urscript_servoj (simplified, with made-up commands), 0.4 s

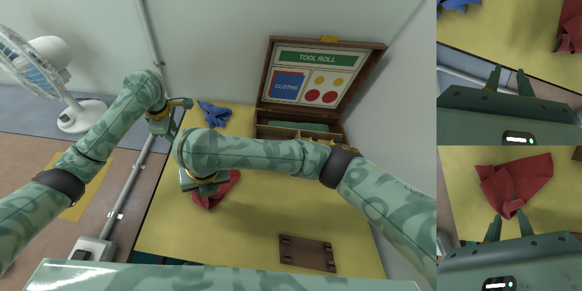R joints 65 4 -81 110 107 -136 133, 332 45 871, 6 0 -100, 27 -96 2, 34. L joints 47 25 -36 101 93 -136 2, 518 177 874, 15 -7 -99, -99 1 -15, 34. Torso joints 304. Base. Head 3 54. Camera 152 4 1329, 58 3 -81, 5 -100 0
right: servoj([1.1334, 0.0742, -1.4098, 1.9230, 1.8699, -2.3712, 2.3248])
right: rq_move(177)
left: servoj([0.8276, 0.4314, -0.6311, 1.7579, 1.6262, -2.3767, 0.0296])
left: rq_move(177)
set_torso([0.304])
set_base([0.000, 0.000, 0.0000])
set_head([0.0508, 0.9491])

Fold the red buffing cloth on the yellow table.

right: servoj([1.1723, 0.1884, -1.3475, 1.9909, 1.9172, -2.4273, 2.0088])
left: servoj([0.8278, 0.4317, -0.6311, 1.7585, 1.6272, -2.3774, 0.0308])
set_base([0.000, 0.000, -0.0001])
set_head([0.0533, 0.9487])
